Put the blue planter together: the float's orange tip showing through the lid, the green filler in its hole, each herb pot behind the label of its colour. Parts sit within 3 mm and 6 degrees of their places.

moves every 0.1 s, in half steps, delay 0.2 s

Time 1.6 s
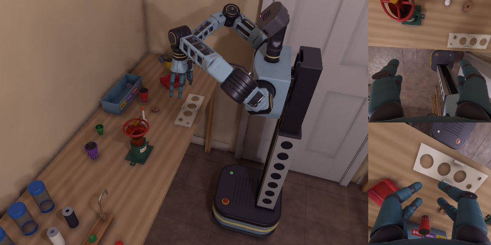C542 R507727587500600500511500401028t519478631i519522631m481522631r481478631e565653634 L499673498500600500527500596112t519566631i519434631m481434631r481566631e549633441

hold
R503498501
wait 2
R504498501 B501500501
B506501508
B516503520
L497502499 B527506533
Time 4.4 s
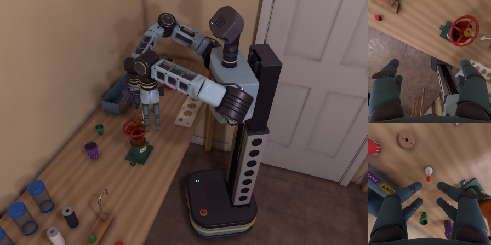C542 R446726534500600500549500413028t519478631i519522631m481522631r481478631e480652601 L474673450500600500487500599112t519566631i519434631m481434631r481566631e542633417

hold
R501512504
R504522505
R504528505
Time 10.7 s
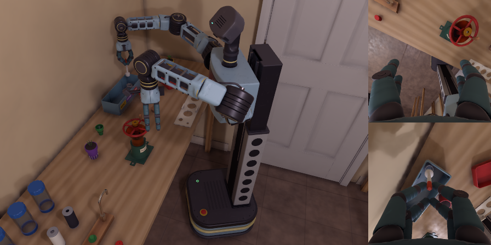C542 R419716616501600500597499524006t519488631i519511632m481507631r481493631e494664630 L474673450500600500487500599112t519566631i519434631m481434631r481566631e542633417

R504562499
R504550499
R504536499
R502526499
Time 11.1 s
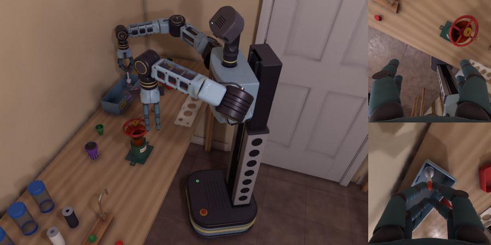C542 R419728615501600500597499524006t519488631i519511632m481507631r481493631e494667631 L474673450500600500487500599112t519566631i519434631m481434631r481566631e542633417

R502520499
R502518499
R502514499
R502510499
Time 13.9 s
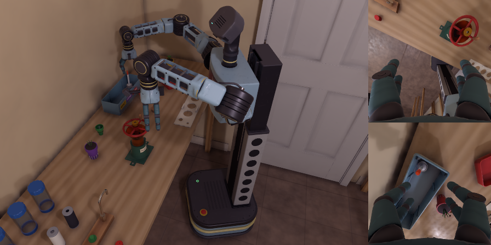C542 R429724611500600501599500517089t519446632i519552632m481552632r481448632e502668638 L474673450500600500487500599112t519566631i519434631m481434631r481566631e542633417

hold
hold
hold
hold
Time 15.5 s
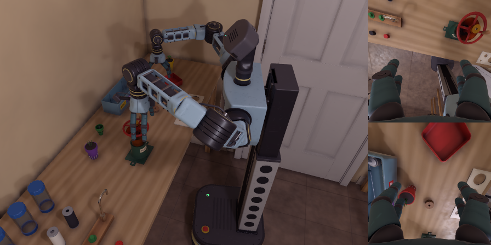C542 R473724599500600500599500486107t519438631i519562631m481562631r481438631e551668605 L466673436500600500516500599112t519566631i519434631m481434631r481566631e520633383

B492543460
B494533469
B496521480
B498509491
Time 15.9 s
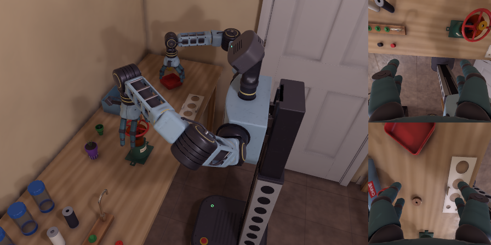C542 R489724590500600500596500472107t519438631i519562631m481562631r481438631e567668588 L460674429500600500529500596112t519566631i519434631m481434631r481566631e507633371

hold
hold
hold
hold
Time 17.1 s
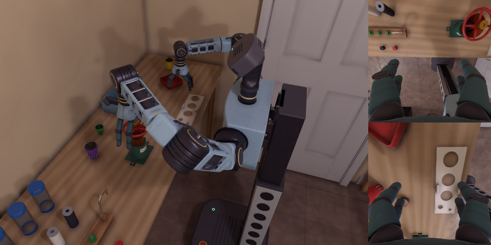C542 R501734578500600501595500470107t519438631i519562631m481562631r481438631e578674587 L459673429500600500531500595112t519566631i519434631m481434631r481566631e506633369

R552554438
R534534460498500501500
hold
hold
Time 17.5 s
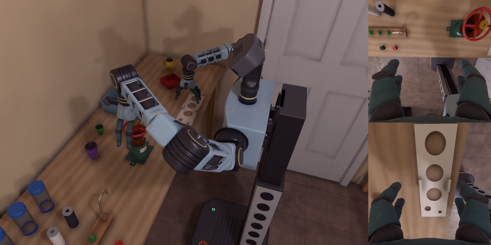C542 R511745566500600501595500470107t519438631i519562631m481562631r481438631e584678587 L459673429500600500531500595112t519566631i519434631m481434631r481566631e506633369

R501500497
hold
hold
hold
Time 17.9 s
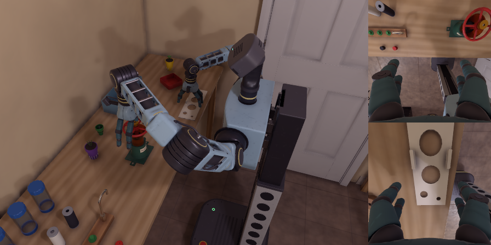C542 R512746565500600500595500470107t519438631i519562631m481562631r481438631e584678587 L459673429500600500531500595112t519566631i519434631m481434631r481566631e506633369

R510498520
R519500542
R528500565
R534500575
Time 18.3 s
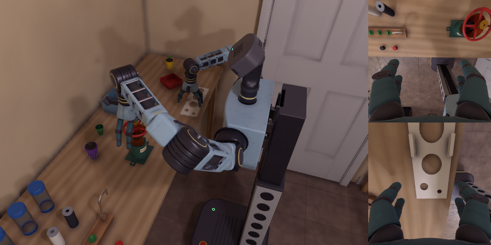C542 R512746567500600500595500470107t519438631i519562631m481562631r481438631e587679587 L459674429500600500531500595112t519566631i519434631m481434631r481566631e506633369

R533500573
R527500561
R516500539
hold
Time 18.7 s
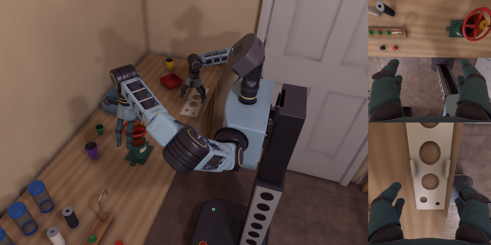C542 R518746579500600499595500470107t519438631i519562631m481562631r481438631e594683585 L459673429500600500531500595112t519566631i519434631m481434631r481566631e506633369

hold
hold
hold
R507498510
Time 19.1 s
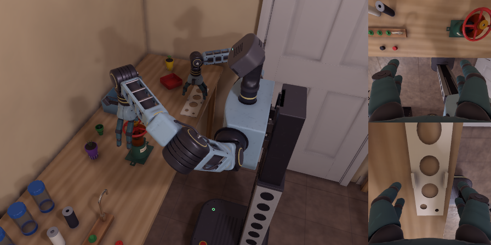C542 R519746583500600500595500470107t519438631i519562631m481562631r481438631e595683585 L459673429500600500531500595112t519566631i519434631m481434631r481566631e506633369

R510498520502498499500
R510498520
hold
R503498503500500500500
hold
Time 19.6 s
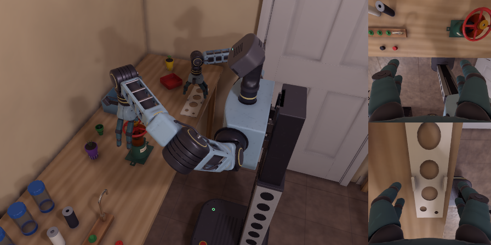C542 R520746586500600501596500470107t519438631i519562631m481562631r481438631e596683584 L459673429500600500531500595112t519566631i519434631m481434631r481566631e506633369

R501498497
hold
R501506497
R501520497
R501532497
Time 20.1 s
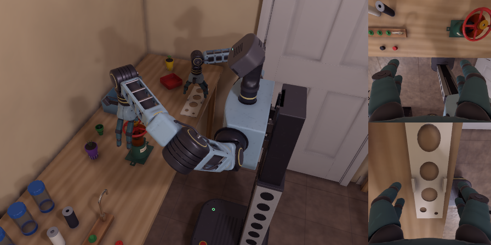C542 R520746586500600500596500470107t519438631i519562631m481562631r481438631e596683584 L459673429500600500531500595112t519566631i519434631m481434631r481566631e506633369

R501536497
R501532497t500505500i500496500m500495500r500505500
R502526499
R502518499t500505500i500496500m500495500r500505500
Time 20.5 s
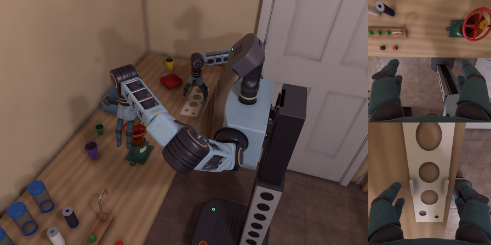C542 R520751586500600500596500470107t519438631i519562631m481562631r481438631e595683585 L459673429500600500531500595112t519566631i519434631m481434631r481566631e506633369

R501516497i500497501m500497501r500503501
R501512497t500507501i500490502m500490502r500510502
R501510497t500500499i500499500m500499500r500501500
R502506499t500499500i500501499m500501499r500499499
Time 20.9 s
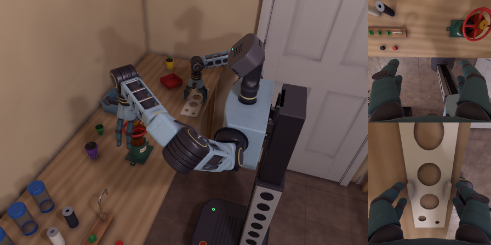C542 R520755586500600500596500470096t519444631i519557632m481556632r481444632e595683585 L459673429500600500531500595112t519566631i519434631m481434631r481566631e506633369

Rm500504499r500496499
hold
hold
Rt500511500i500489500m500490500r500510500
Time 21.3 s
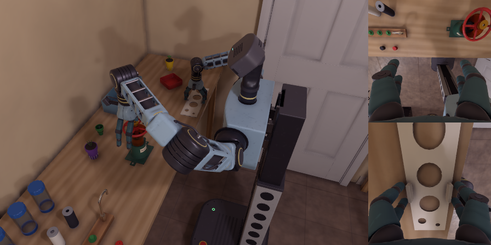C542 R520756586500600500596500470096t519444631i519556631m481555631r481444631e594683585 L459673429500600500531500595112t519566631i519434631m481434631r481566631e506633369

Rt500503501i500496501m500496501r500504501
Rt500507501i500489501m500489501r500511501
Rt500510501i500483501m500483501r500517501
Rt500513500i500479500m500479500r500520500
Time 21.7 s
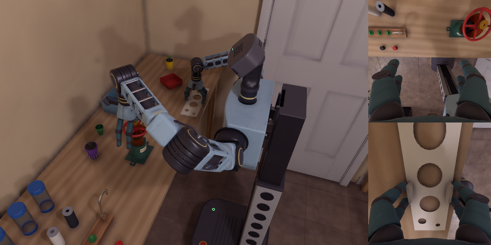C542 R520756586500600500596500470085t519449632i519551632m481551632r481449632e595683585 L459673429500600500531500595112t519566631i519434631m481434631r481566631e506633369

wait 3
R495466497
R491434499500498500500
R487422500500488500500
R487430500500474500500
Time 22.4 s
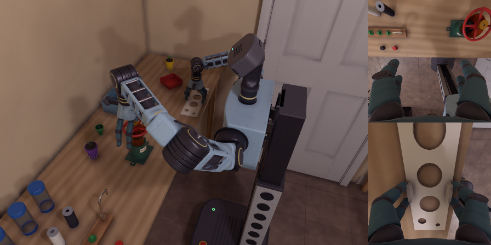C542 R520754586500600500596500470083t519450632i519550632m481550632r481450632e595683585 L459673429500600500531500595112t519566631i519434631m481434631r481566631e506633369

R489450499500454500500
R491464499500438500500
R493476498500428500500
R496478499500424500500
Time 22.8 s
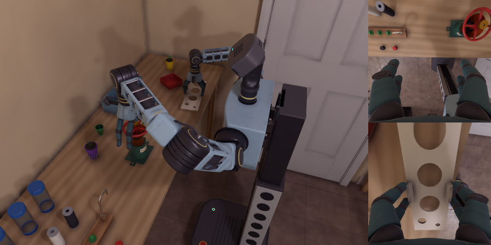C542 R517743586500600500599500488083t519450631i519550632m481550632r481450632e594682585 L459673429500600500531500595112t519566631i519434631m481434631r481566631e506633369

R496478499500424500500
R496478499500424500500
R496478499500424500500
R494478500500424500500
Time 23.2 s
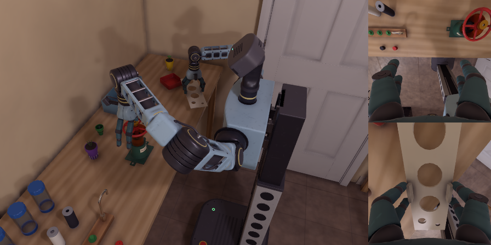C542 R516739586500600500594500533083t519450631i519550632m481550632r481450632e593681585 L459673429500600500531500595112t519566631i519434631m481434631r481566631e506633369

R494478500500424500500
R495478497500424500500
R495478497500424500500
R495478497500424500500
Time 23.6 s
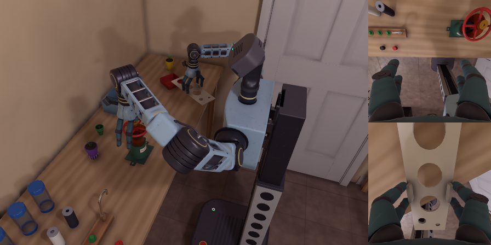C542 R515736586500600500570500571083t519450631i519550632m481550632r481450632e591680586 L459673429500600500531500595112t519566631i519434631m481434631r481566631e506633369

R496478499500424500500
R496478499500424500500
R496478499500424500500
R496478499500426500500
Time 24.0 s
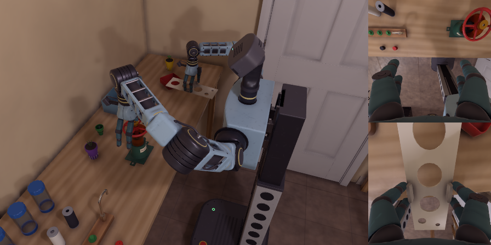C542 R514732586500600500531500595083t519450631i519550632m481550632r481450632e590680586 L459673429500600500531500595112t519566631i519434631m481434631r481566631e506633369

R496478499500426500500
R493478498500424500500
R493478498500424500500
R493478498500424500500
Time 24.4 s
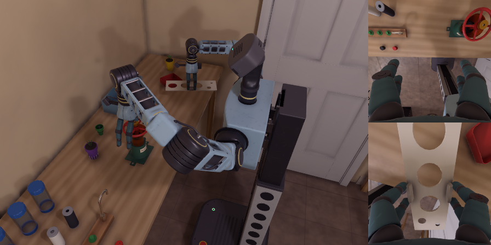C542 R513729587500600500487500599083t519450631i519550632m481550632r481450632e589679586 L459673429500600500531500595112t519566631i519434631m481434631r481566631e506633369

R496478499500424500500
R496478499500424500500
R496478499500430500500
R497482499500438500500e492488500 Le497500503
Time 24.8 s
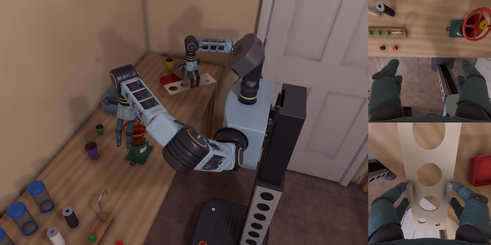C542 R512725587500600500444500583083t519450631i519550632m481550632r481450632e588678586 L459673429500600500531500595112t519566631i519434631m481434631r481566631e506633369

R497488499500458500500
R499492498
hold
hold
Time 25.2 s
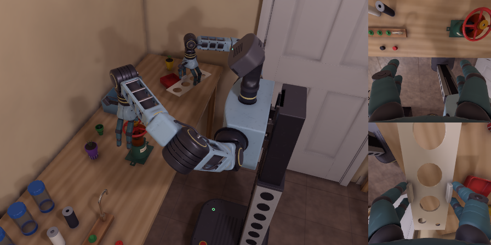C542 R511723587500600500420500560083t519450631i519550632m481550632r481450632e587677586 L459673429500600500531500595112t519566631i519434631m481434631r481566631e506633369

hold
B501499501
B506497505
B516493514
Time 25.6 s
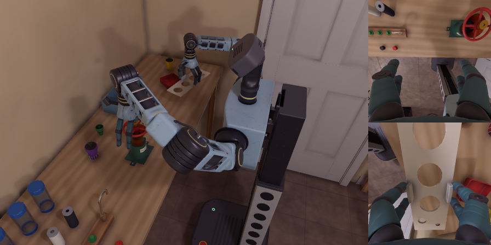C542 R511722587500600500419500559083t519450631i519550632m481550632r481450632e586677587 L459673429500600500531500595112t519566631i519434631m481434631r481566631e506633369

B528489525
B539485534
B547483540
B552481544
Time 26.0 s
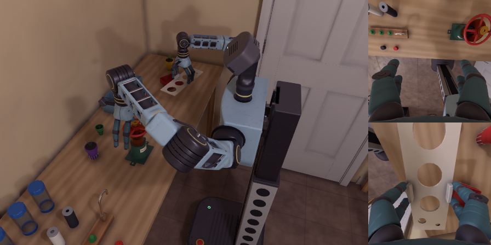C542 R494722589500600500415500553083t519450631i519550632m481550632r481450632e568677595 L453673428500600500525500597112t519566631i519434631m481434631r481566631e503633373

B553481546
B552481546
B548483542
B541485536
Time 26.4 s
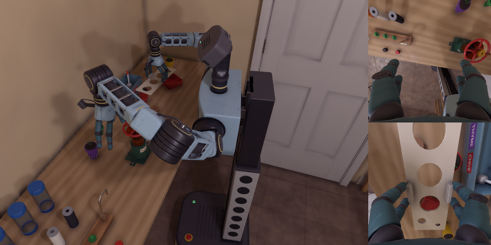C542 R456723592500600500409501541083t519450631i519550632m481550632r481450632e530677607 L438674427500600500511500599112t519566631i519434631m481434631r481566631e496633378

B531488528
B520492518
B509496508
hold
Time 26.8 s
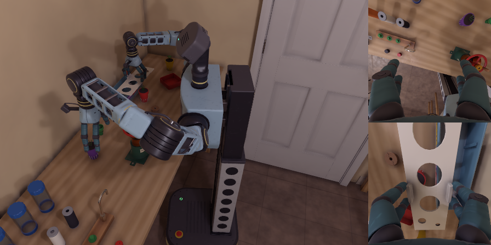C542 R432723590501600500406501533083t519450631i519550632m481550632r481450632e506677612 L428674424500600500503500600112t519566631i519434631m481434631r481566631e491633380

hold
hold
hold
hold
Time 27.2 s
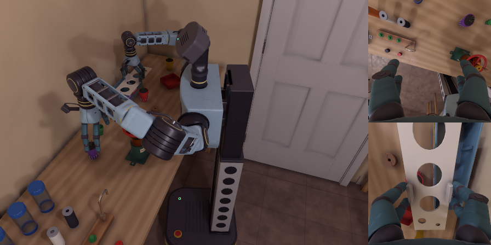C542 R433722590500600500405500533083t519450631i519550632m481550632r481450632e505677612 L430673424500600500502500600112t519566631i519434631m481434631r481566631e491633381

hold
hold
hold
hold
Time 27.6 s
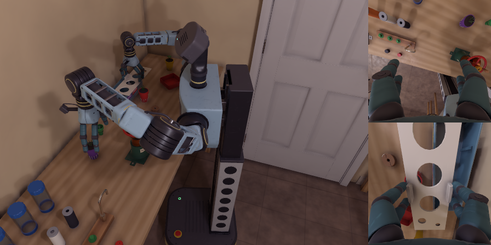C542 R432723590500600500405500533083t519450631i519550632m481550632r481450632e505677612 L429673424500600500502500600112t519566631i519434631m481434631r481566631e491633381

hold
R481488500
R460480500
R437482499
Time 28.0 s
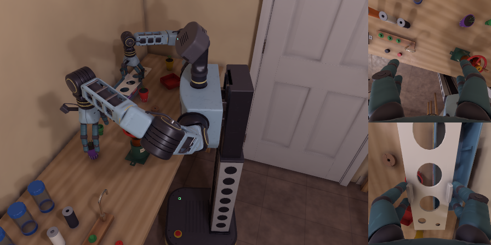C542 R431722590500600500405500533083t519450631i519550632m481550632r481450632e504677612 L429673424500600500502500600112t519566631i519434631m481434631r481566631e491633381

R424492498
R427504500501498502500
R439514500
R462512499
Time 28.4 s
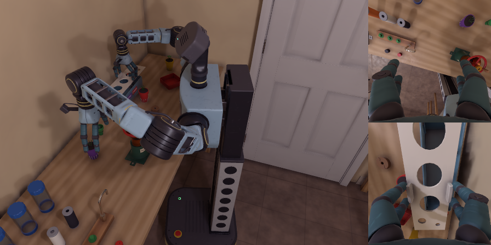C542 R419721590501600500405501532083t519450631i519550632m481550632r481450632e493672609 L429674424500600500502500600112t519566631i519434631m481434631r481566631e491633381

hold
R497500499
hold
hold
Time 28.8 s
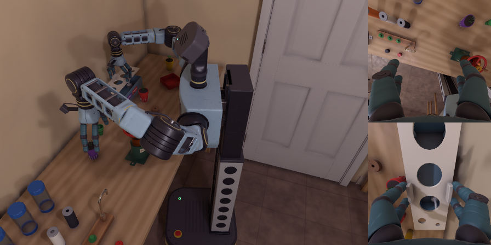C542 R414722590500600500405500532083t519450631i519550632m481550632r481450632e489671607 L429673424500600500502500600112t519566631i519434631m481434631r481566631e491633381

hold
R502504499
R502510499503500501500
R504514499
R504516499
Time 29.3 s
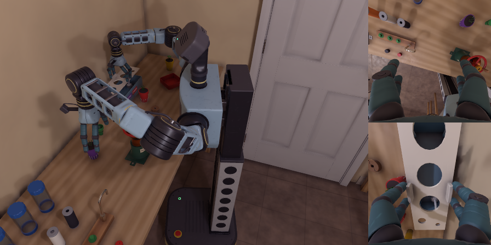C542 R414723590500600500405500532083t519450631i519550632m481550632r481450632e489672607 L429673424500600500502500600112t519566631i519434631m481434631r481566631e491633381

R504518499503500503500
R504520499504500505500
R504524499506500506500
R504530499507498508500
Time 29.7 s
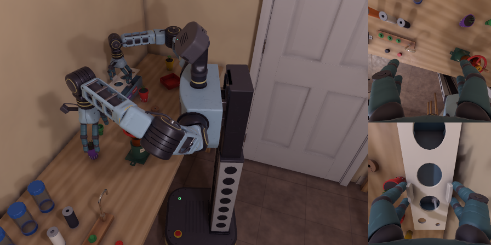C542 R414726591499600502405498532083t519450631i519550632m481550632r481450632e490673608 L429673424500600500502500600112t519566631i519434631m481434631r481566631e491633381

R502532499507500508500
R504530499505500509500
R504524499
R504518499
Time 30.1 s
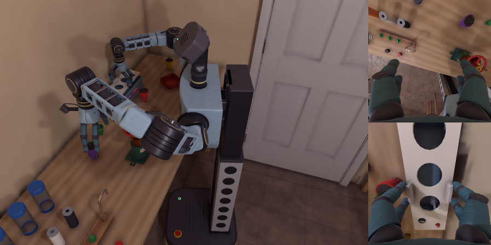C542 R414732591494600505405493531083t519450631i519550632m481550632r481450632e492674609 L429673424500600500502500600112t519566631i519434631m481434631r481566631e491633381

R505510494
R505506490
R503506491499500496500
R503508495496500493500
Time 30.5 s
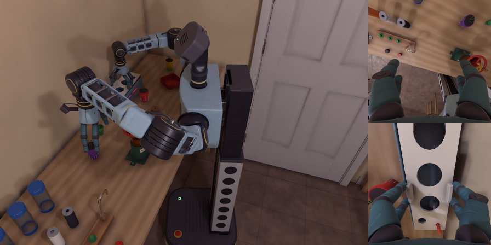C542 R415735590492600506405491531083t519450631i519550632m481550632r481450632e492675609 L429673424500600500502500600112t519566631i519434631m481434631r481566631e491633381

R500510500493500490500
R498512501493500490500
R499510503494500494500
R499506503497500497500
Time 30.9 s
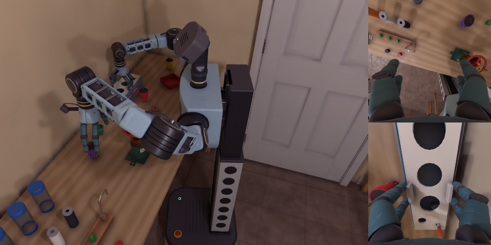C542 R415737590497600503405496531083t519450631i519550632m481550632r481450632e490675608 L429673424500600500502500600112t519566631i519434631m481434631r481566631e491633381

R501504502
R501502502
hold
hold
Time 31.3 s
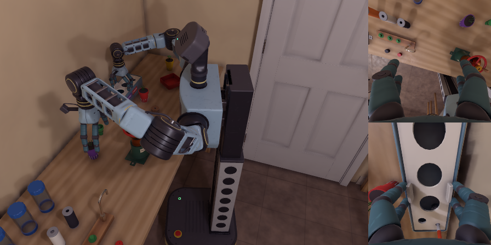C542 R414738590499600501405499531083t519450631i519550632m481550632r481450632e489675608 L429673424500600500502500600112t519566631i519434631m481434631r481566631e491633381

hold
Rt500509501i500486501m500486501r500514501
Rt500503500i500495500m500495500r500505500
Rt500499500i500501500m500501500r500499500
Rt500497500i500503500m500503500r500497500
Rt500495500i500505500m500505500r500495500
Rt500492500i500508500m500508500r500492500
Rt500494500i500505500m500506500r500494500
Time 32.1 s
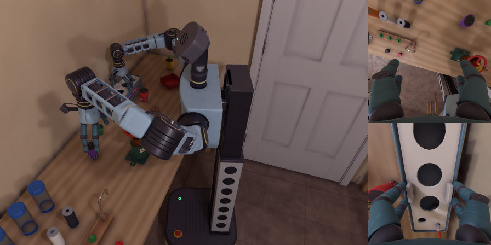C542 R414739591499600501405499531089t519448631i519553632m481553632r481448632e489675608 L429673424500600500502500600112t519566631i519434631m481434631r481566631e491633381

hold
hold
hold
R501468497e499486498
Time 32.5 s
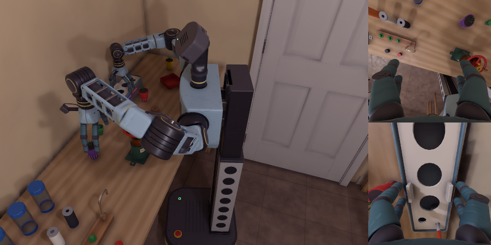C542 R414739591499600501405499531101t519441631i519559632m481559632r481441632e489675608 L429673424500600500502500600112t519566631i519434631m481434631r481566631e491633381

R502438493499502498500e497480497
R496422472499508498500e487474491
R489428443500516500500t500505500i500495500m500496500r500505500e474472485
R481450412500524500500t500511500i500489500m500489500r500511500
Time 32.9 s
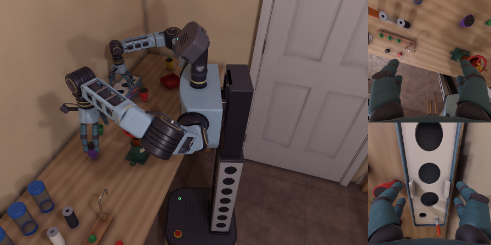C542 R414731589499600501406499533101t519441631i519558632m481559632r481441632e489673607 L429673424500600500502500600112t519566631i519434631m481434631r481566631e491633381

R477472390500530500500t500511499m500490499
R473488379498532501500t500511499i500490499m500490499r500510499
R472498375498532501500t500511500i500490500m500490500r500510500
R474504374498532501500t500513501i500489500m500488500r500511500
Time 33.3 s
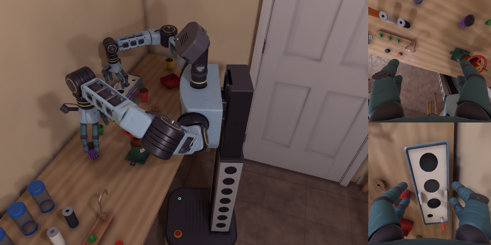C542 R410724573500600501412499548079t519453631i519548631m481549631r481451632e480668602 L429673424500600500502500600112t519566631i519434631m481434631r481566631e491633381

R474512376498534501500t500511500i500488500m500488500r500511500e430486442
R474520376498534501500t500505500i500490500m500489500r500511500e430488436
R474528376498534501500t500503500i500495500m500495500r500504500e433492431
R475534378498534501500t500501500i500499500m500499500
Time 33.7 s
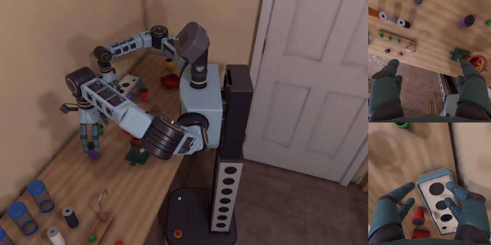C542 R405726551500600501423499564053t519466631i519536631m481536631r481464631e469666593 L429673424500600500502500600112t519566631i519434631m481434631r481566631e491633381

R475540380498534501500t500505499i500494499m500495499r500505499
R474546382498534501500t500501500i500499500m500499500r500501500
R476548388498532501500t500504499i500493499m500493499r500507499
R478546400499528503500t500499500i500501500m500500501r500501500
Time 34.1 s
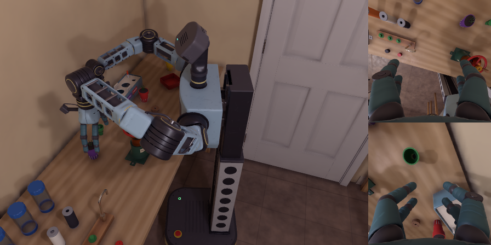C542 R400733530501600501438500578046t519469631i519531631m481532631r481467631e457667579 L429674424500600500502500600112t519566631i519434631m481434631r481566631e491633381

R483540417499524503500i500501500m500501500
R490526447499516503500m500502500r500498500
hold
Rr500499500
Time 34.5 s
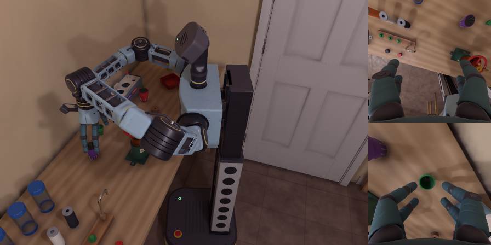C542 R397740515501600501450500587047t519469631i519531631m481532631r481469631e451670567 L429674424500600500502500600112t519566631i519434631m481434631r481566631e491633381

hold
R501500502
hold
hold
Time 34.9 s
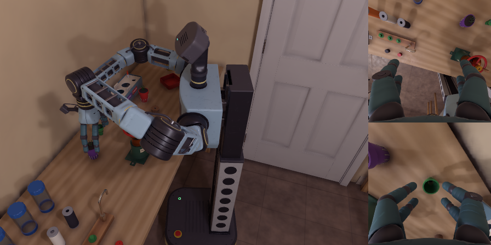C542 R397740514500600500451500587047t519468631i519532631m481532631r481468631e451670567 L429673424500600500502500600112t519566631i519434631m481434631r481566631e491633381

R501510504498500501500
R502522506
R502528506
R501528504t500505500i500495500m500495500r500505500
